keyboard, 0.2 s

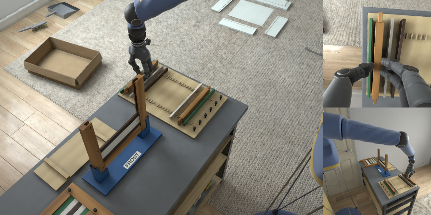R -126 1129 1180, 1 100 0, 80 0 -60, 14, tips 0 -18 176, 15 18 178, -15 18 178. Base. Camera 1189, -2 76 65, 100 2 0

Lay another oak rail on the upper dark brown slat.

> r21 x14
